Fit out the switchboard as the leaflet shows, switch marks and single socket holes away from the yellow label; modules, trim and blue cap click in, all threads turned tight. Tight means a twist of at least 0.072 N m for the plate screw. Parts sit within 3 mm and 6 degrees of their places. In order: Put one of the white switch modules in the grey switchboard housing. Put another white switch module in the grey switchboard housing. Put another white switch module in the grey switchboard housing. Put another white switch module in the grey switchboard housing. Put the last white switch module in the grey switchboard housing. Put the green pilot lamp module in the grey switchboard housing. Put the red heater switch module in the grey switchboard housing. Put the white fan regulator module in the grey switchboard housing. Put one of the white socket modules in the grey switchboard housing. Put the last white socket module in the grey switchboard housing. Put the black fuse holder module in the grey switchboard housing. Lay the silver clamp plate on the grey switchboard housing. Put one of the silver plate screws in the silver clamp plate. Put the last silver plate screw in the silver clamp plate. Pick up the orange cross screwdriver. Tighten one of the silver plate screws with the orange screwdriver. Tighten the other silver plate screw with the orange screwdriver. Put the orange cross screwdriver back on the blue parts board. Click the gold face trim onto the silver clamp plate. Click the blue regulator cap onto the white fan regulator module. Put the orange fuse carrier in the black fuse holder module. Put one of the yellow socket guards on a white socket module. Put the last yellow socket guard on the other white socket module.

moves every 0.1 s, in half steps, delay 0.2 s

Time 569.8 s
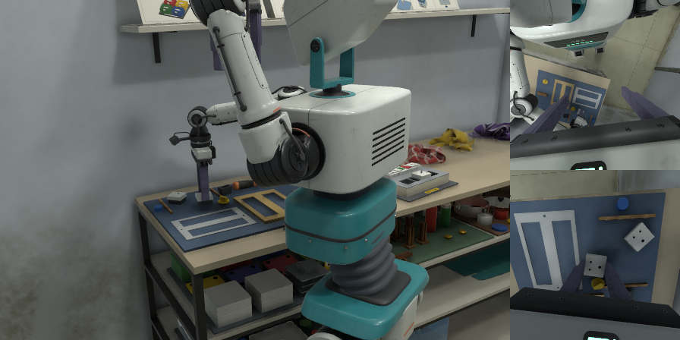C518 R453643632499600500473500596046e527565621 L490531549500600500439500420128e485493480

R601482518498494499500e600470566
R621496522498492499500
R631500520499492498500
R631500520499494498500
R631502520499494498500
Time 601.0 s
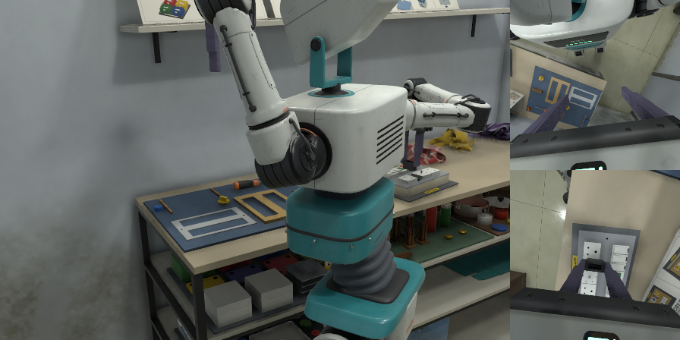C518 R633634665499600500444500583046e650575593 L487531544500600500446500416128e487493474

R504512501
hold
hold
hold
hold
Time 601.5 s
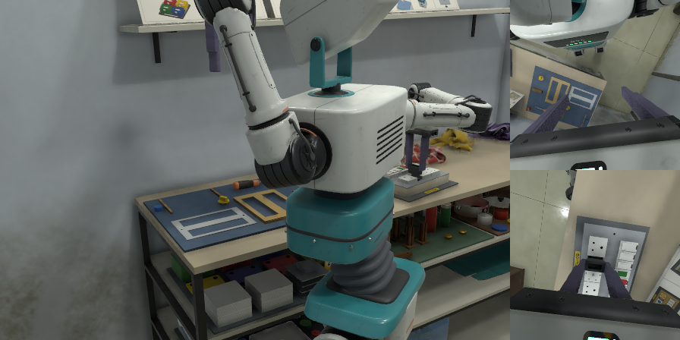C518 R636637665500600500441500581046e651575592 L487531544500600500446500416128e487493474

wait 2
R498510499e498512499
R498520499
R500522500
R500516500
R500512500
R500510500
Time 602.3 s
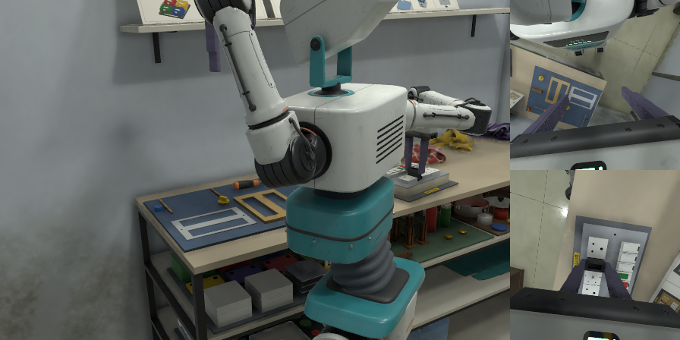C518 R636641665500600500441500581046e650577592 L487531544500600500446500416128e487492474

R500506500
R500504500
hold
R500502500
hold
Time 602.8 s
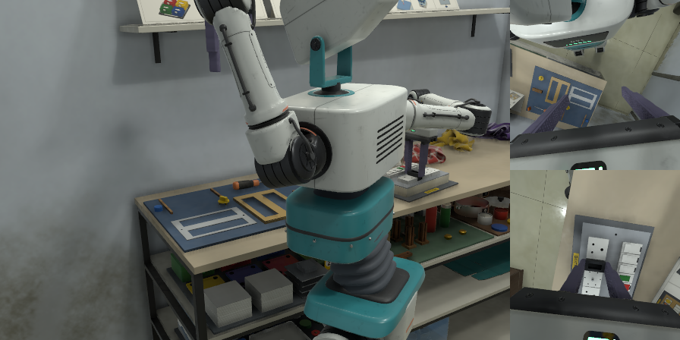C518 R636643665500600500442500581046e650578592 L487531544500600500446500416128e487492474

hold
R500506500
R500514500
R500524500
R500530500
R500526500
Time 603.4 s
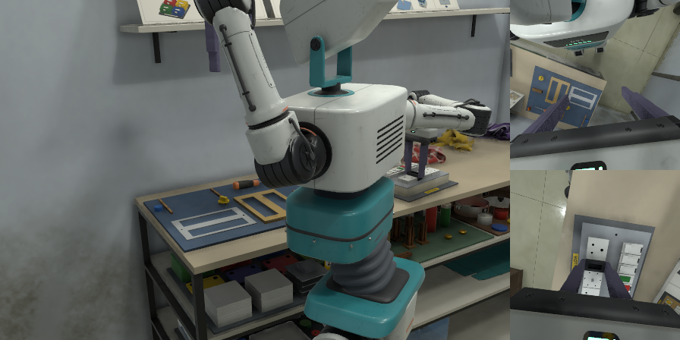C518 R636645665500600500441500581046e650578592 L487531543500600500446500416128e487492474

R500518500
R500508500
R500500500e501506498
R500498500
hold
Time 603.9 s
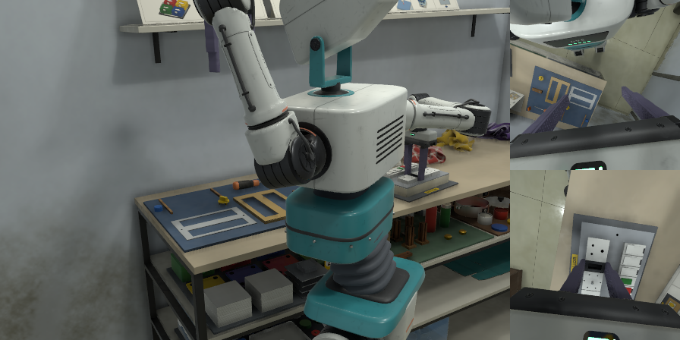C518 R636646665500600500441500581046e650579591 L487531543500600500446500416128e487493474

hold
hold
R500498500500500500510 L488514490500498500500
R500496500500500500509 L471530477500496500500e465510469
R500482500 L445554458500494500500e442520446
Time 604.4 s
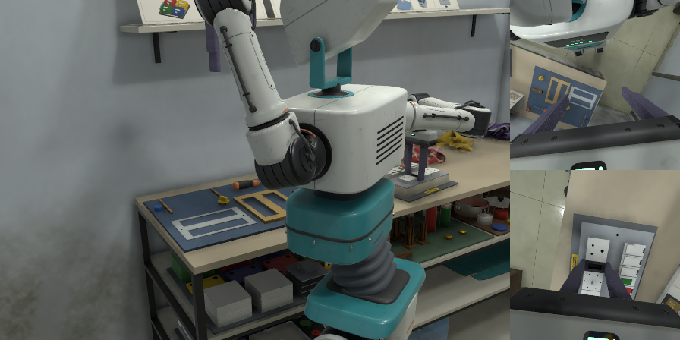C518 R636646665500600500441500581046e650579591 L486532543500600500447500415128e486493473

R498466499 L424574439500490500500e438528424
R483454493 L411586419500488500500e430544410
R466460488 L409590410500488500500e427558405
R437478480498502499500 L412590407500486500500e443564401
R410494473 L418590400498486499500e451576401
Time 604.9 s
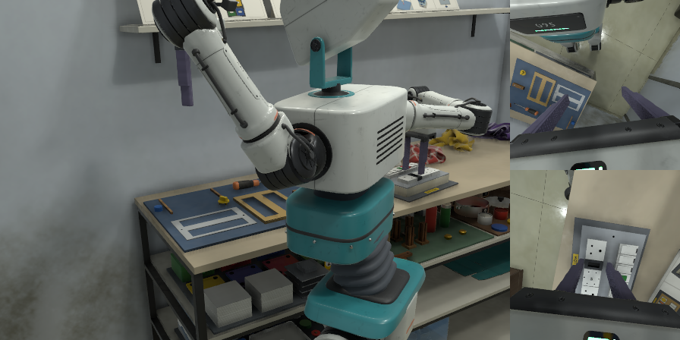C518 R632638664500600500441500581055e651577591 L466552525500600500454500411128e469503452

R391500467500502500500 L427588392498486499500e456590398
R381500464500504500500 L434590388500486500500e473596399
R377500463 L445590393499488502500e481606405
R378502461499502502500 L455588402498490501500
R378500461499502502500e477500552 L466586428498492501500
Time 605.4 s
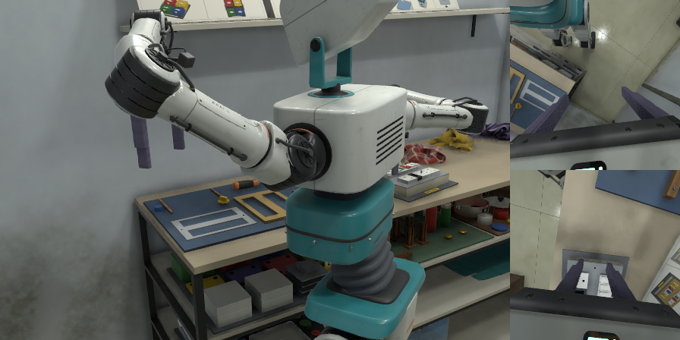C518 R603637656501600500444500583055e649577597 L447577497500600501466501406128e459529424

R378500461499504502500e467500564 L480580455
R377500463 L491560481498498501500
R378502461498502501500 L497538495
R378502459498502501500 L500518500
R379500458499504502500
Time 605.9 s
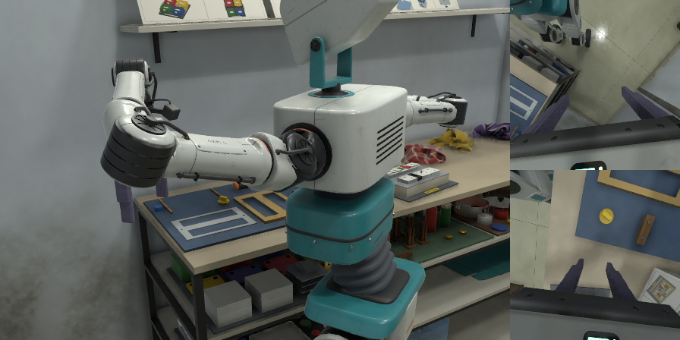C518 R570637645501600500446500584055e638574615 L442596486500600500470500405128e459545414

R379500458
R377500457499502502500
R377500457499504502500
R380500456
R380500456499502504500e370466542
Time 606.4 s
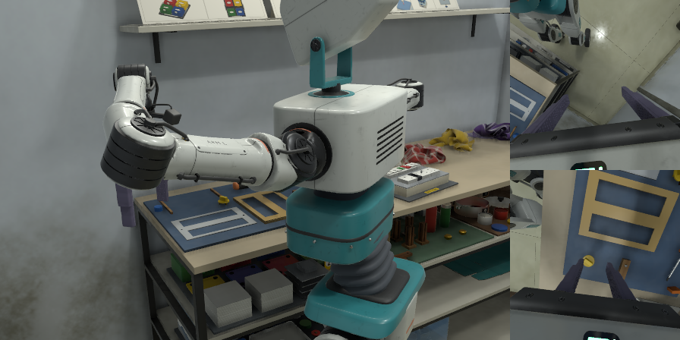C518 R537637633501600501448500586055e611565638 L442596486500600500470500405128e459545414

R378500455499502504500
R378498455499504502500
R378500453499504502500
R378500453
R378498453499502504500e373490479
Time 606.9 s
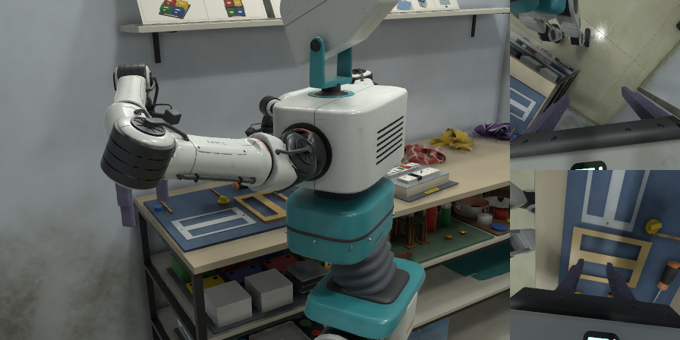C518 R508637622502600500450501587055e581559645 L442596486499600500470500405128e459545414

R379500451499504502500e376490467
R381500452
R388502456
R401506462501502504500 L500500500
R430516474
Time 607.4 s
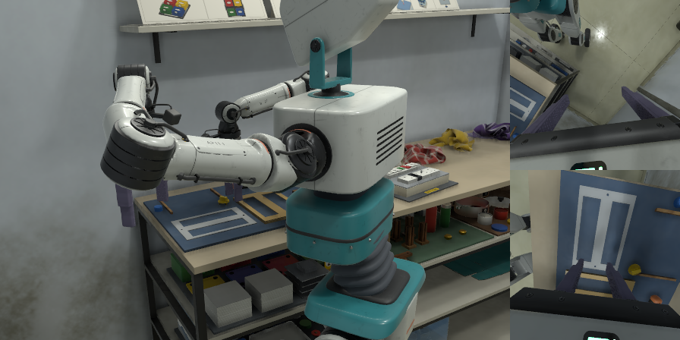C518 R476638608502600500453501588055e546557638 L442596486500600500470500405128e459545414

R456520486
R478514496
R492506500
hold
hold
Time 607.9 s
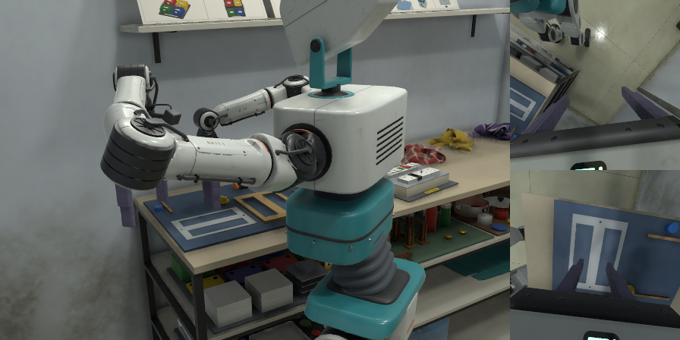C518 R462641603500600500453500588055e531560630 L442596486500600500470500405128e459545414

hold
R500512500500502500491
R499526498
R499548498
R500562500
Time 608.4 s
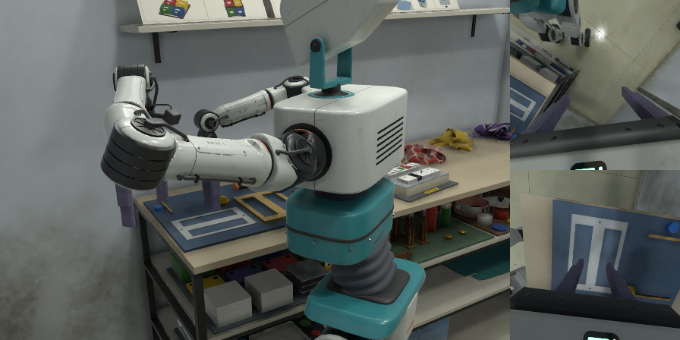C518 R462644603500600500454500589055e531561630 L442596486500600500470500405128e459545414

R500554500
R498534499
R500516500
hold
hold
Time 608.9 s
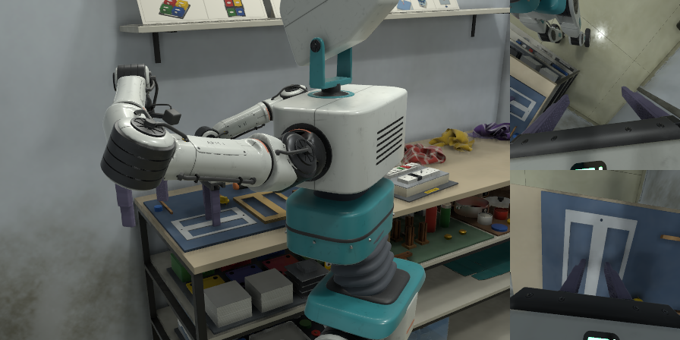C518 R462655603500600500454500589046e529567629 L442596486500600500470500405128e459545414

R500502500500500500460
R500502500500500500460
R500502500500500500460
hold
R499502502500500500469
hold
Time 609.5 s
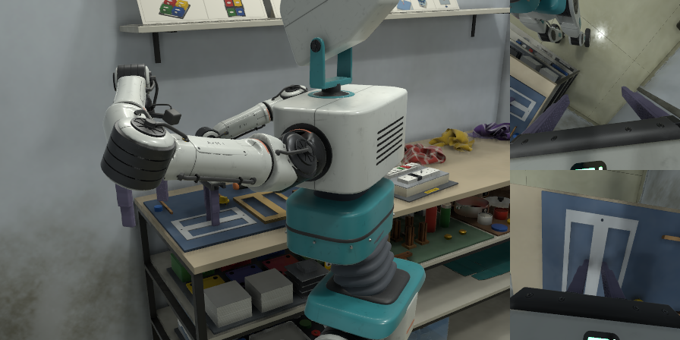C518 R462655602500600500454500589031e529567629 L442596485500600500470500405128e459545414

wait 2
R499492502
R499476502
R502448501
R506420502
R522412510
R548428522e546456528
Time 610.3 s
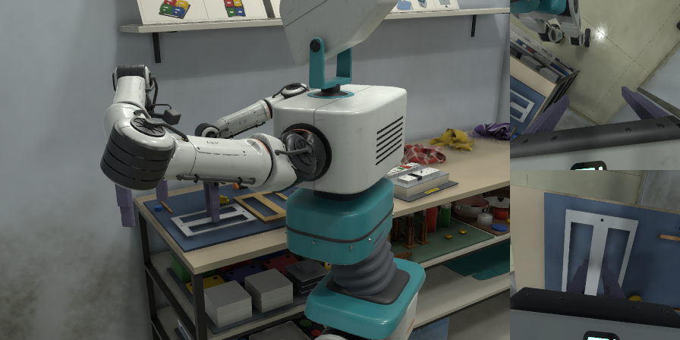C518 R463648603500600500454500589031e531563630 L442597486500600500470500405128e459545414

R570454530501498498500
R587478537
R595494539501498498500
R594498541501498498500
R594498541501498498500
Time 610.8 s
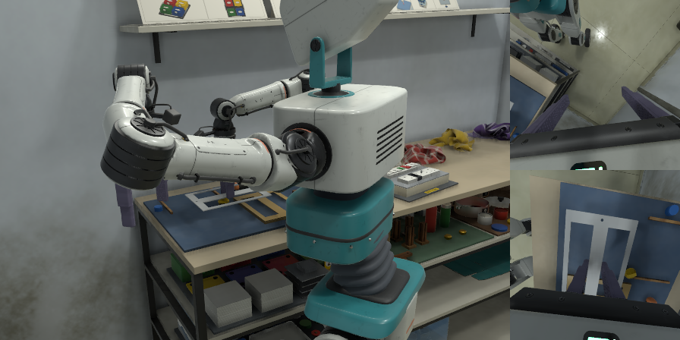C518 R480635610500600500453500588031e551556640 L442597486500600500470500405128e459545414

R595500539501498496500
R594500541501498496500
R594498541e604502507
R594498541501498498500
R595498539
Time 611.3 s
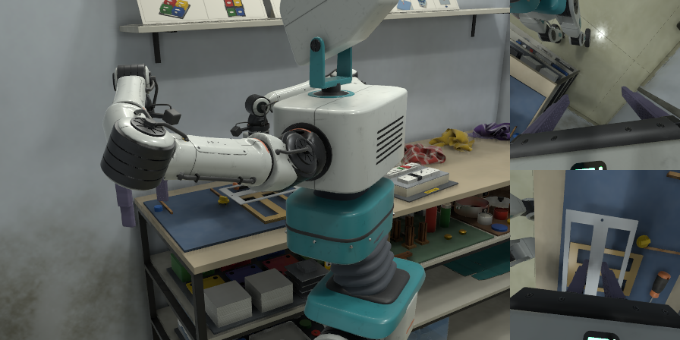C518 R505635621501600501451500587031e578558645 L442597486500600500470500405128e459545414

R594498541501498498500
R594498541501498496500
R594498541501498496500
R594498541501498498500
R595498539501498498500
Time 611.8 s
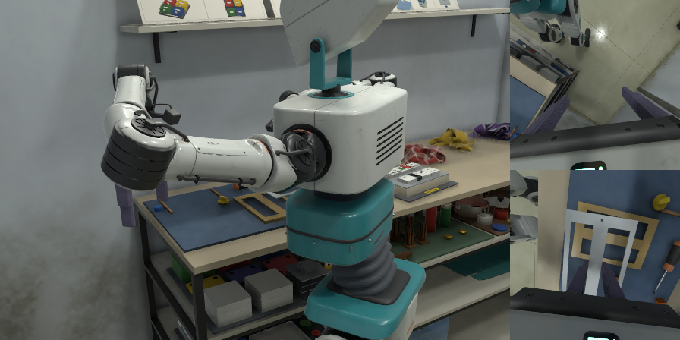C518 R531635632502600502449500586031e607564640 L442596486500600500470500405128e459545414

R595498539
R594498541501498496500
R594498543
R594498541501498498500e559528440
R594498541501498498500
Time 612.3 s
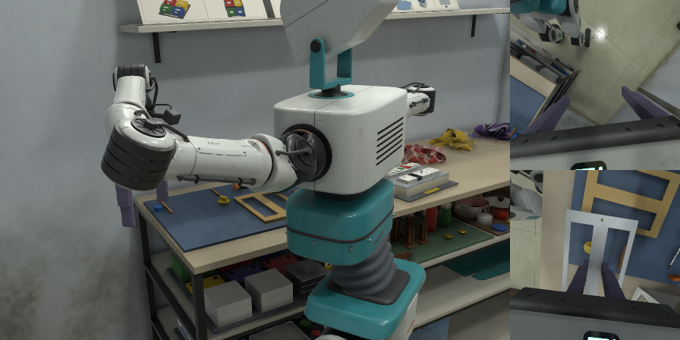C518 R557635643503600502447500585031e631572624 L442596486500600500470500405128e459545414

R592498541502498499500
R594498541
R594498541501498496500e530514454
R594498541e524514459
R594498541502498499500e519508464
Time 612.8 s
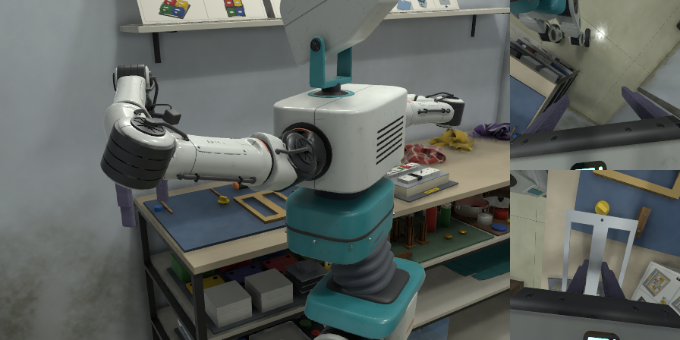C518 R583635655503600503445500584031e643577609 L442597486500600500470500405128e459545414

R594496541502498499500e517500468
R592498541e513500475
R592498541501498496500e509500482
R594498541e505496491
R594496541e504494495
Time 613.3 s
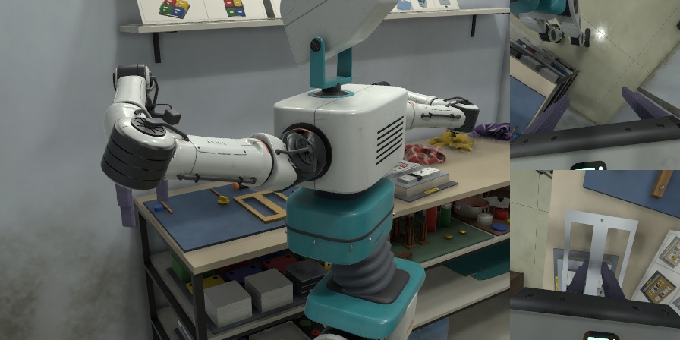C518 R607635665504600503444500583031e646578601 L442596486500600500470500405128e459545414

R587500539502498499500e502492499
R575504536e499496504
R557512526e496500505
R531520515501500496500
R510518507
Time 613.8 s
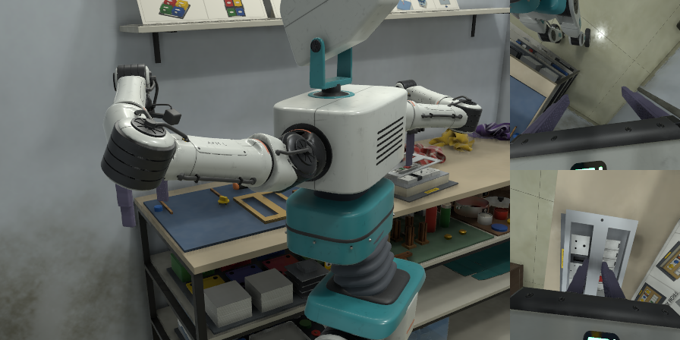C518 R633636676504600503442500581031e647578601 L442596486500600500470500405128e459545414

hold
R498498501
hold
hold
hold
hold
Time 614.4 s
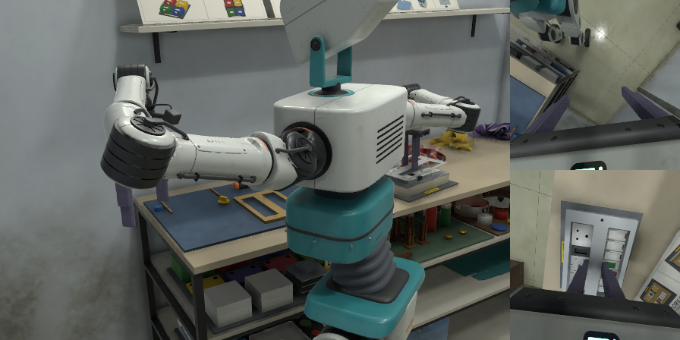C518 R635640677506600504442500581031e647578601 L442596486500600500470500405128e459545414

hold
R498504499
R499510498500498500500
R499510498
R500506500
R500504500
R500504500
R502502501
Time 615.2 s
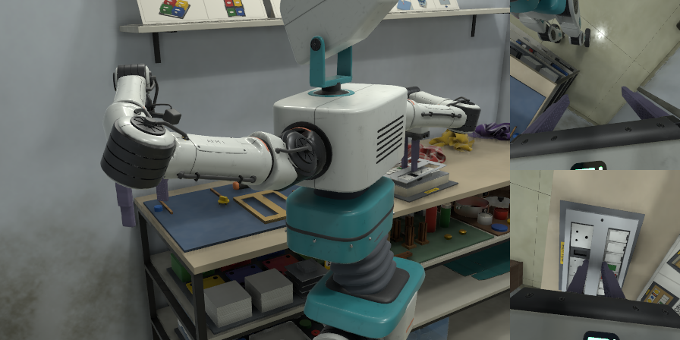C518 R635642677506600504441500581031e647578601 L442596486500600500470500405128e459545414

R504498501
hold
hold
R500498500
hold
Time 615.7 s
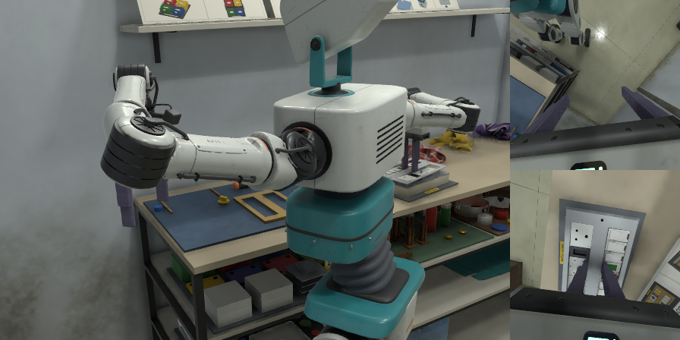C518 R635643677506600504441500581031e647578601 L442596486500600500470500405128e459545414

hold
R500500500500500500510
R500500500500500500509
hold
hold
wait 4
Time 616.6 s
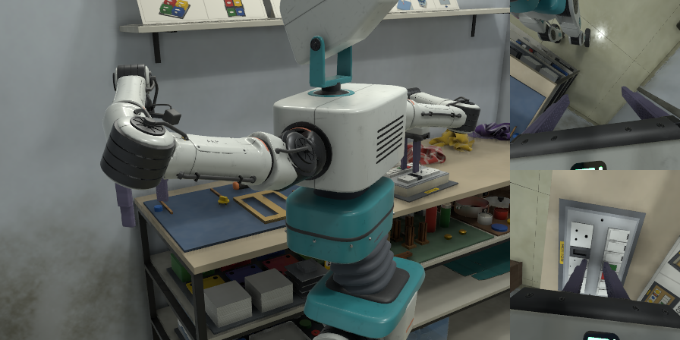C518 R635643677506600504441500581040e647578601 L442597486500600500470500405128e459545414

R500500500500500500460
hold
hold
hold
R500504500499500504500
R502512501493502509500
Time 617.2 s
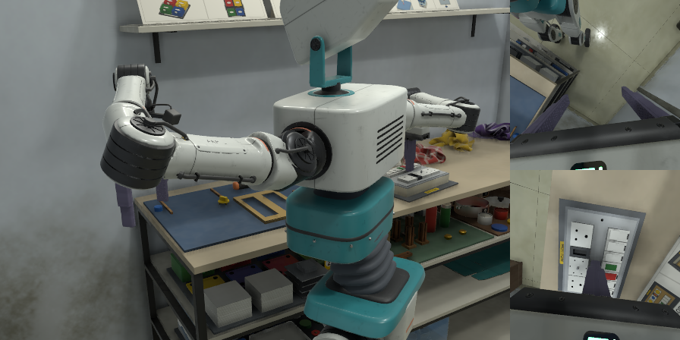C518 R635643677506600504441500581000e647578601 L442596486500600500470500405128e459545414

R502516501493502510500
R499514502
R498510499
R500506500
hold
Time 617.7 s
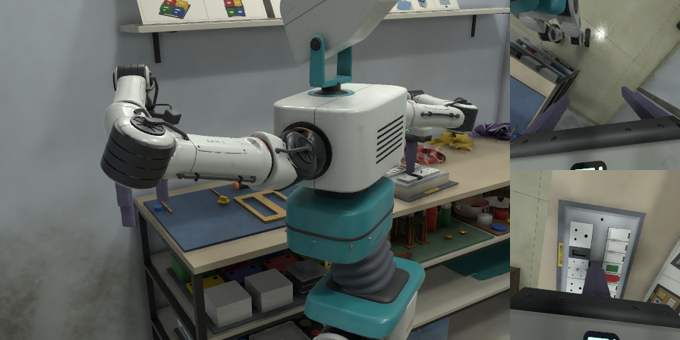C518 R636646677500600500442500581000e646579603 L442596486500600500470500405128e459545414

hold
R500490500e499504502
R498474499498498499500e499500502
R488458497500496500500
R472454496500492500500
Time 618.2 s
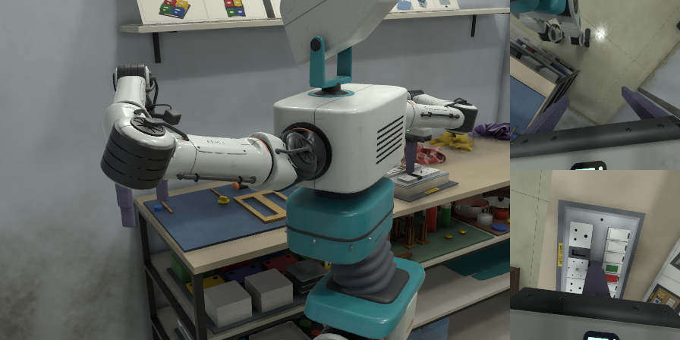C518 R635644677500600500441500581000e646579603 L442597486500600500470500405128e459545414

R446472493500484500500
R418490489500476500500e495498509
R396500485500468500500e491502516
R382500483498464499500e484504527
R378500482498464501500
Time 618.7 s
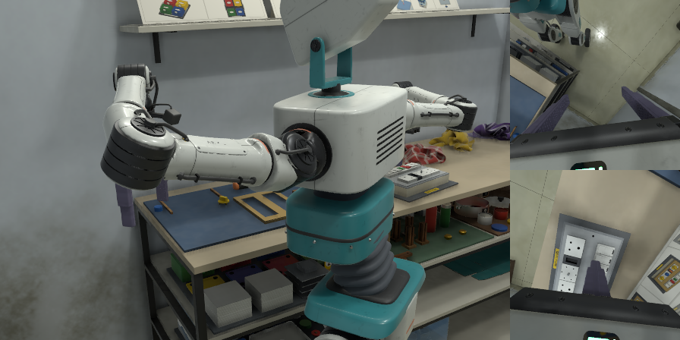C518 R618637675501600501428500569000e645577605 L442596486500600500470500405128e459545414

R378500482499464502500
R378500482499462502500
R376500482499462502500e463490552
R376500484499464502500
R378500484499464502500
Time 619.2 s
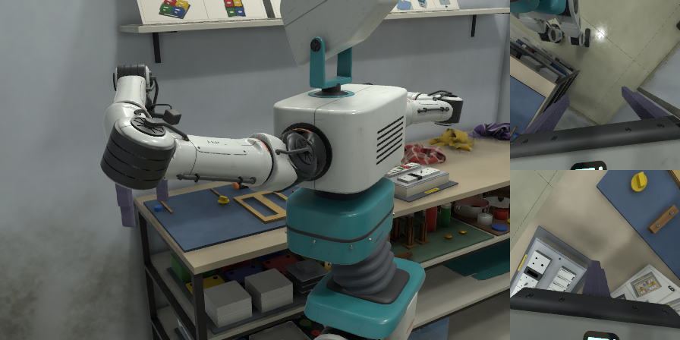C518 R584637670501600500408500540000e637575617 L442596486500600500470500405128e459545414

R378500482498462501500
R378500482499462502500
R378500482499464502500
R382504483500466500500
R398520486500470500500
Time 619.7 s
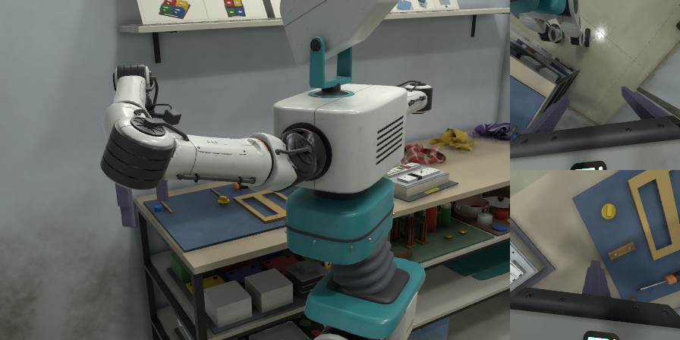C518 R551637665500600500400500506000e619567634 L442596486500600500470500405128e459545414

R420536488501476502500
R452538493501484502500
R476528497499492502500
R492516500
hold
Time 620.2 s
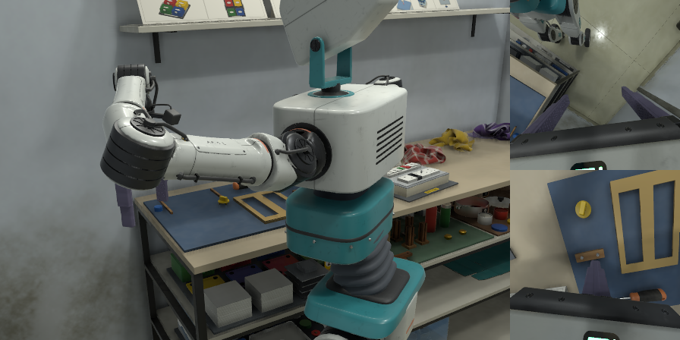C518 R532645663501600500401501486000e603565641 L442596486500600500470500405128e459545414

hold
hold
hold
R499498502500500500518
hold
R498500499
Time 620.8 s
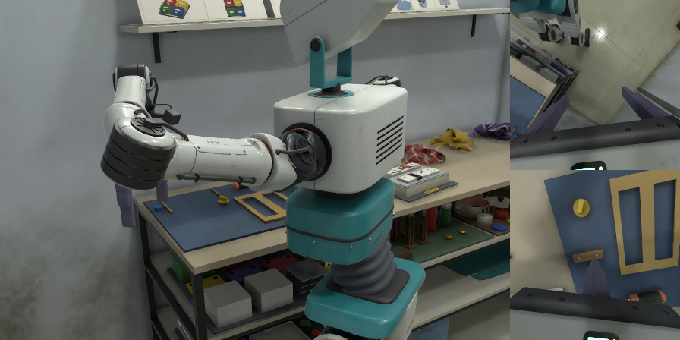C518 R532645663500600500401500486000e603565641 L442596486500600500470500405128e459545414

hold
hold
hold
R502504492
R506510479
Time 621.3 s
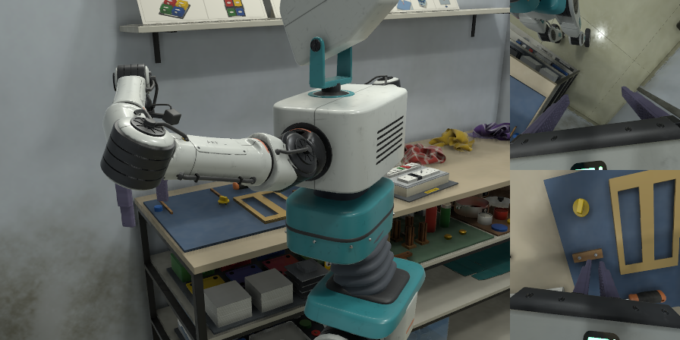C518 R532645663500600500401500486018e602565642 L442596486500600500470500405128e459545414

R508520473
R504530480
R501526490
R499512498
R500502500
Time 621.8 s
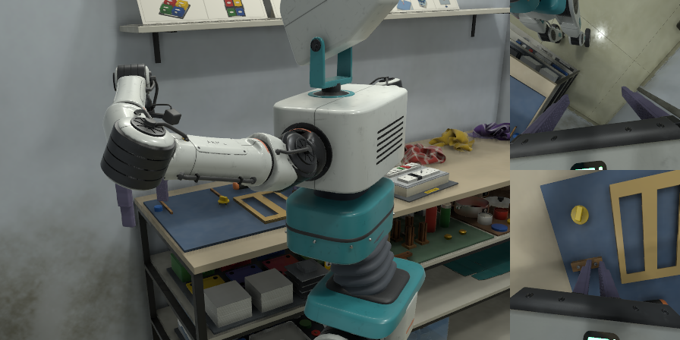C518 R533651658500600500401500486018e604566641 L442596486500600500470500405128e459545414

hold
hold
R500500500500500500482
hold
hold
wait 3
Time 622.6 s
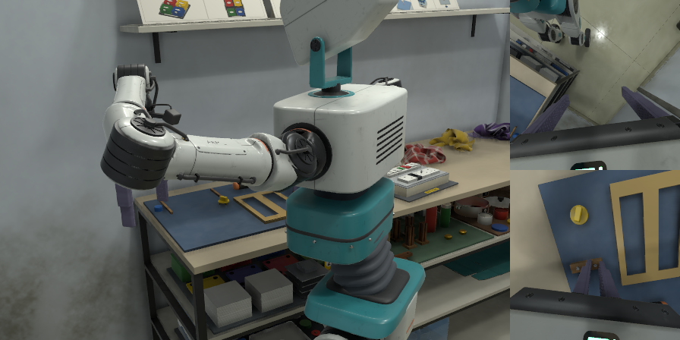C518 R533651658500600500401500486015e604566641 L442596486500600500470500405128e459545414

R500492500
R500478500
R502456501
R508432500
R527428501500502500500
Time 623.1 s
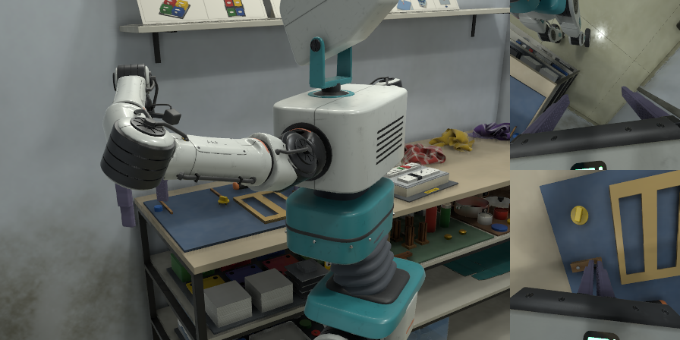C518 R533648658500600500401500486008e605565641 L442596486500600500470500405128e459545414

R551446502500504500500
R578470503500504500500
R602488506500506500500e583524451
R618498508498508499500e586538437
R623500508499508498500
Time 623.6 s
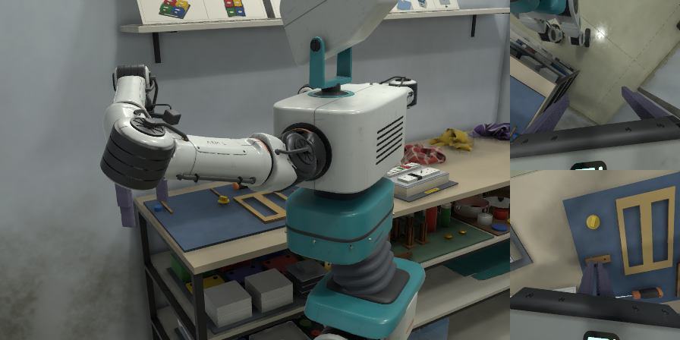C518 R547634659499600500401499489008e621568632 L442597486500600500470500405128e459545414

R621502505501508498500
R625502506501508498500
R625500506499508498500e554526428
R625500506499508498500e547510430
R621502507501508498500e542492433
